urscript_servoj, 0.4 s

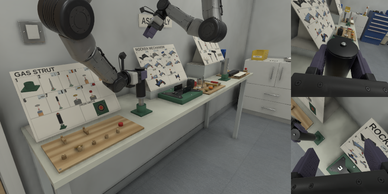R joints -19 -8 6 140 24 -99 129, 304 -165 1168, 37 43 -82, 76 -65 0, 94. L joints 12 34 -82 81 -9 44 -156, 208 33 988, 0 -100 0, -100 0 1, 50. Torso joints 680. Base. Camera -330 670 1168, 59 -73 -34, -79 -62 -3
servoj([-0.3363, -0.1421, 0.1025, 2.4396, 0.4172, -1.7365, 2.2560]) # right
rq_move(0) # right
servoj([0.2139, 0.5942, -1.4339, 1.4055, -0.1585, 0.7705, -2.7290]) # left
rq_move(120) # left
set_torso([0.680])
set_base([0.000, 0.000, 0.0000])

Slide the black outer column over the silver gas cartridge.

servoj([-0.3362, -0.1421, 0.1030, 2.4390, 0.4181, -1.7361, 2.2556]) # right
servoj([0.2114, 0.5783, -1.4304, 1.3690, -0.1609, 0.7902, -2.7325]) # left
rq_move(153) # left
set_base([0.000, 0.000, 0.0003])
